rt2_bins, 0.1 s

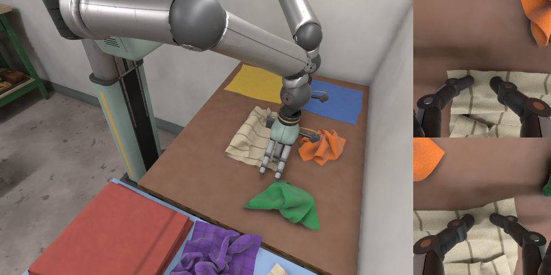R 604 -81 830, 0 -1 -100, -1 -100 1, 18, tips 0 -19 145, 23 102 130, 0 17 147, -23 102 129. L 600 112 829, 1 1 -100, 6 -100 -1, 19, tips 0 19 145, 23 -103 129, 0 -18 146, -23 -100 131. Base. Camera 648 -654 1429, -34 63 -70, 89 46 -2

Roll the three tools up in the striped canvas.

0 128 130 126 128 128 126 218 128 128 128 128 128 128 128 128 128 128 128 128 128 127 126 128 128 129 217 128 128 128 128 128 128 128 128 128 128 128 128 128 128 128
